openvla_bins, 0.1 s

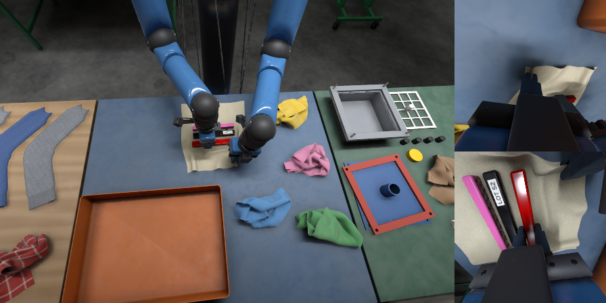R -73 -34 754, -6 39 92, 12 92 -38, 21. L 27 26 736, -28 39 88, -96 -5 -28, 2. Base. Camera 704, 6 -39 -92

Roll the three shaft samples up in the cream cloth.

128 128 128 128 128 128 99 128 128 128 128 128 128 0 128 128 128
